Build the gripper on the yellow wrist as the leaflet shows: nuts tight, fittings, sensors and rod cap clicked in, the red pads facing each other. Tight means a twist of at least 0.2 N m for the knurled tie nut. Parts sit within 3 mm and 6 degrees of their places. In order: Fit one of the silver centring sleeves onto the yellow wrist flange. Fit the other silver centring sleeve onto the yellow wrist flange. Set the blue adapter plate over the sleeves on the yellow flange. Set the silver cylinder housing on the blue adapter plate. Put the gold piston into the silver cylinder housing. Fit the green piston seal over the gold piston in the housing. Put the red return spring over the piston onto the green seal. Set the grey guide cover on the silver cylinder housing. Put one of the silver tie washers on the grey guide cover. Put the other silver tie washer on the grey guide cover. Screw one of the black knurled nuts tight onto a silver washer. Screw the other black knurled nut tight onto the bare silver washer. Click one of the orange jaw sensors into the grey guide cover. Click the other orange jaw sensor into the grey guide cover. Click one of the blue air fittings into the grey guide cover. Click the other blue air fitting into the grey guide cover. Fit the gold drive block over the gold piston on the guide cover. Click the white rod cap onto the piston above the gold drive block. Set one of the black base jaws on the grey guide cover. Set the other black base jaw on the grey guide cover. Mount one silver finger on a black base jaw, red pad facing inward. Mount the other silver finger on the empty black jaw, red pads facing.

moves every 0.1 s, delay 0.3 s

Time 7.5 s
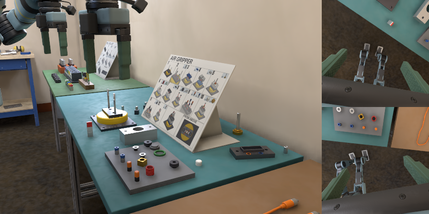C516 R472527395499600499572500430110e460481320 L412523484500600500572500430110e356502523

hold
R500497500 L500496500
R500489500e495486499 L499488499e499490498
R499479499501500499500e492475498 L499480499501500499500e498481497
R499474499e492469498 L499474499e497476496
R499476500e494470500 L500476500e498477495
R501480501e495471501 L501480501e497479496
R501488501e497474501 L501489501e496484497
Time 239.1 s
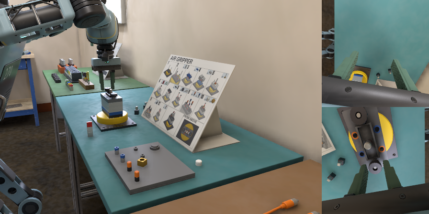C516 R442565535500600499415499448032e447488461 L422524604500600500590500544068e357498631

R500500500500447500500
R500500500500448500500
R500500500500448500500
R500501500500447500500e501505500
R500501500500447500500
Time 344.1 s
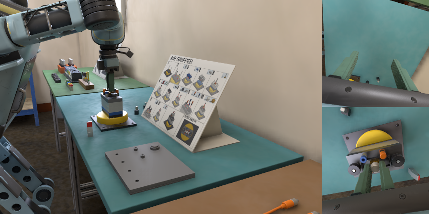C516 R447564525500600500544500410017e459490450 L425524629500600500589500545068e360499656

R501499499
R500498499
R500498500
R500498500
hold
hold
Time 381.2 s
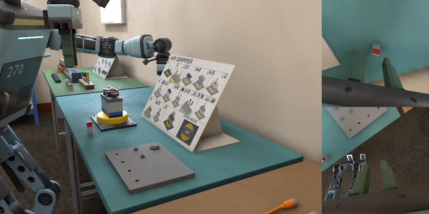C516 R449524412500600500510500401023e385488371 L501578591500600500510500599031e429527618

L500529501
L500528500
L500523500
L500515500
L500507500
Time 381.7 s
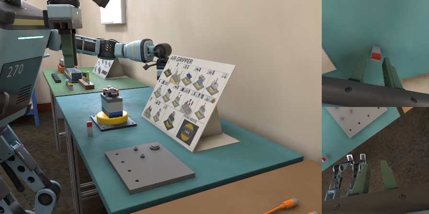C516 R449524411500600500510500401023e385488371 L501586591500600500510500599031e429530617

hold
hold
L500500500500500500470
hold
hold
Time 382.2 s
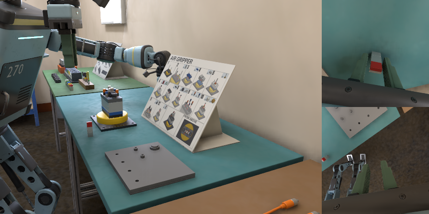C516 R449524411500600500510500401023e385488371 L501593591500600500510500599031e429533616

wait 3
L500498500
L500491500
L498481499500501500500
L491470496500504500500
L483464493500508500500
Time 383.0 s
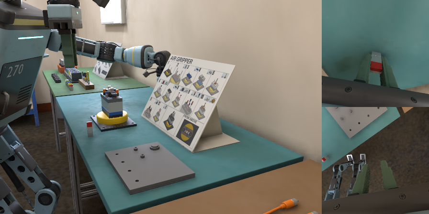C516 R449524411500600500510500401023e385488371 L501592591500600500511500599019e429533616

L471467488500510500500
L460472483500512501500
L455476481500513501500
L455476480500514501500e487490517
L456476478500515501500
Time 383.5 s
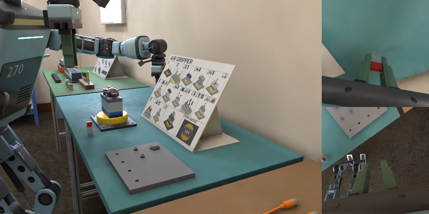C516 R449524411500600500510500401023e385488371 L491576586501600500523500597019e423528625

L458476475500515501500
L461475471499516501500
L465474466499517501500e508487495
L471474462500516501500e515481489
L476474458500516501500e521476481
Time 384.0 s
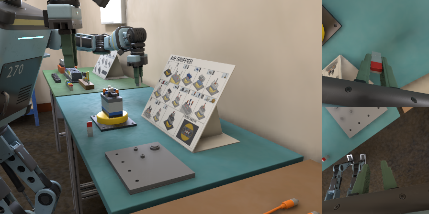C516 R448524411500600500510500401023e385488371 L470564576501600501546499589019e419524631

L481475455500516501500e524473475
L486475453500515500500e525471470
L491476452500515500500e524468466
L494477451500514500500e523473461
L494477450499513500500e520474458
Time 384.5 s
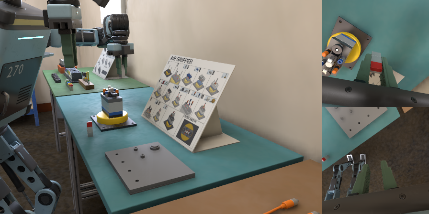C516 R449524411500600500510500401023e385488371 L455550555500600500571500571019e427513624

L494482453499512500500e515475461
L496501463500510500500e512490467
L497521475500507500500e509508478
L499525488e505513491
L500520497499501500500e501509500
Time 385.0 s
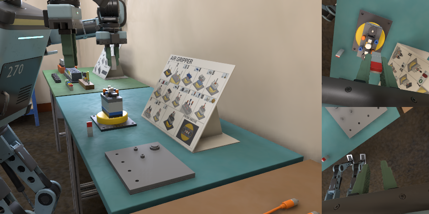C516 R449524411500600500510500401023e385488371 L451538528500600500587500550019e439498602

L500511501e500506502
L500503500
hold
hold
L500507500
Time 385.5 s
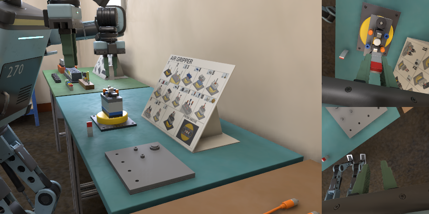C516 R449524412500600500510500401023e386489371 L450548521500600500590500544019e442502597

L500515499499501500500
L501517499
L501514500
L500511500
L500507500500500499500
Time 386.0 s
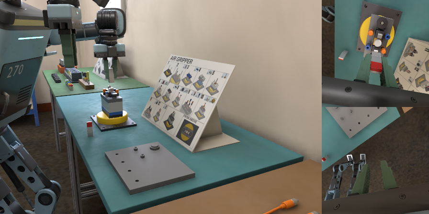C516 R448524411500600500510500401023e386488371 L450551521500600499590500544019e442504597

hold
L500501500
hold
hold
L500504500
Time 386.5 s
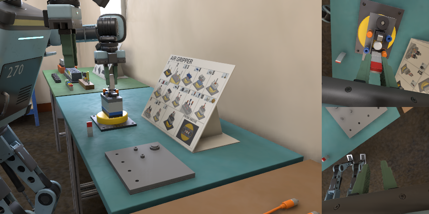C516 R449524411500600500510500401023e386488371 L451556521501600499590500543019e442507597

L500507500
L500508500
L500506500
hold
hold
L500500500500500500514
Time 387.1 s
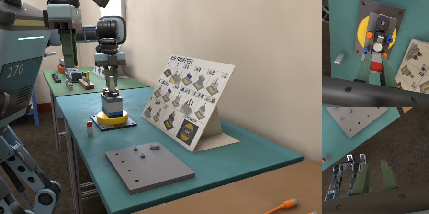C516 R449524411500600500510500401023e386488371 L451559521501600499590500543019e442508597

L500500500500500500512
hold
hold
hold
hold
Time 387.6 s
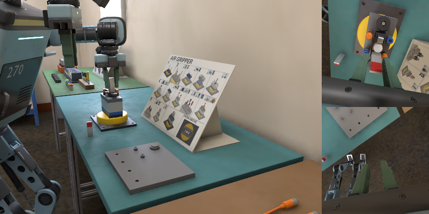C516 R449524411500600500510500401023e386488371 L451559521501600499590500543031e442509597

L500499500
L500491500
L500481500
L500469499
L499462497
L493470486500502500500
L487487473
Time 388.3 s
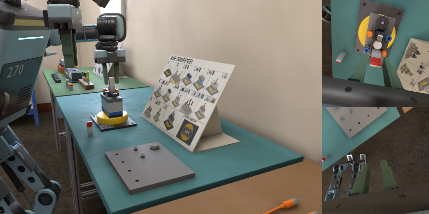C516 R449524411500600500510500401023e386488371 L451554521501600499590500543031e442507597

L484509465500503501500e507498468
L484525462500503500500e507507464
L483532461500503500500
L482533461500504500500
L483534462500504500500
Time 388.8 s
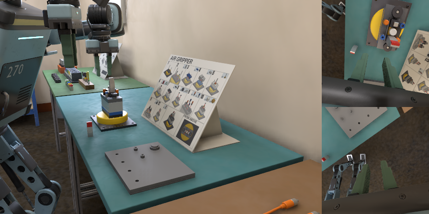C516 R448524411500600500510500401023e385488371 L445547508500600499592500540031e444500587

L484536466500503500500
L489538477500502500500
L495538488500502500500
L498532496
L500522499
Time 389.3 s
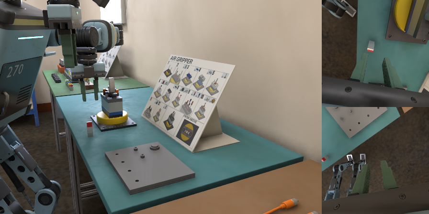C516 R448524411500600500510500401023e385488371 L436566488500600500594500534031e446509566

L500511500
hold
hold
hold
hold
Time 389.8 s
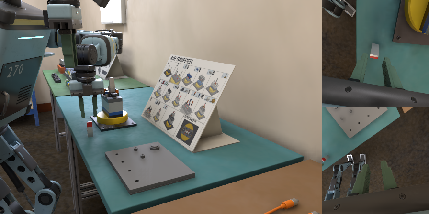C516 R448524411500600500510500401023e385488371 L436579487500600500594500533031e445517562

Le501496501
Le501485499
Le501474497
Le500469496
Le498468493
Le497470494
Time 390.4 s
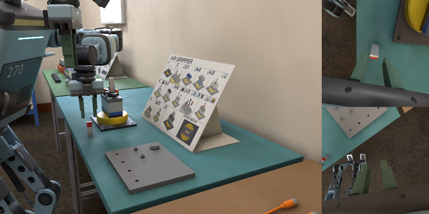C516 R449524411500600500510500401023e386488371 L436578487500600500594500533031e446515562

Le496473493
Le496479493
hold
L501500500
hold
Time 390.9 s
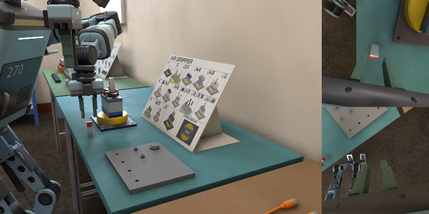C516 R449524411500600500510500401023e386488371 L436579487500600500594500533031e444498558

hold
L498510500500501500500
L497521499
L497527499500501500500
L499527500
